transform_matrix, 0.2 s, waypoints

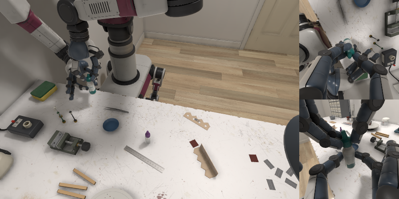R 450 36 105, 58 79 -21, 81 -59 0, 21, tips 0 -20 144, 23 86 142, 0 18 146, -23 86 142. L 448 38 152, 14 -5 -99, 91 -38 15, 14, tips 0 17 145, 23 -3 146, 0 -14 146, -23 -79 145. Camera 884 408 588, -64 -18 -75, -26 97 -1
right matrix: 0.122 0.808 0.577 0.450 0.171 -0.590 0.789 0.036 0.978 0.002 -0.210 0.105; gripper: 0.021; thumb: 0.000 -0.020 0.144; index: 0.023 0.086 0.142; middle: 0.000 0.018 0.146; ring: -0.023 0.086 0.142
left matrix: 0.381 0.914 0.138 0.448 0.925 -0.377 -0.052 0.038 0.005 0.147 -0.989 0.152; gripper: 0.014; thumb: 0.000 0.017 0.145; index: 0.023 -0.003 0.146; middle: 0.000 -0.014 0.146; ring: -0.023 -0.079 0.145

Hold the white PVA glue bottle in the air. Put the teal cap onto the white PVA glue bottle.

right matrix: 0.123 0.807 0.577 0.451 0.169 -0.590 0.789 0.036 0.978 0.001 -0.209 0.105; gripper: 0.006; thumb: 0.000 -0.005 0.138; middle: 0.000 -0.007 0.135
left matrix: 0.381 0.917 0.121 0.449 0.925 -0.378 -0.047 0.037 0.003 0.129 -0.992 0.149; gripper: 0.001; thumb: 0.000 0.011 0.142; index: 0.023 -0.002 0.146; middle: 0.000 -0.009 0.144; ring: -0.023 -0.078 0.145
